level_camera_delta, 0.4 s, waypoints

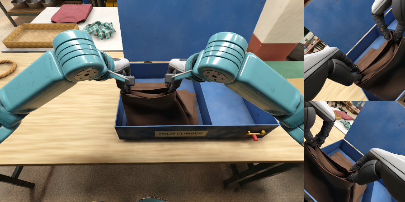R 59 349 323, -18 98 0, -15 -3 99, 0, tips 15 38 125, 22 50 125, 6 51 126. L -82 350 326, 7 100 2, -16 3 -99, 0, tips 16 -36 124, 22 -49 125, 3 -47 122. Base. Head 0 52. Camera 579, 0 79 61, 100 0 0

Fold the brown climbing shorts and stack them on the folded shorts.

R503503537497500499500t507545474i496471483m499486492 L498502537496499501500t505459477i496529483m503508496 B500500500
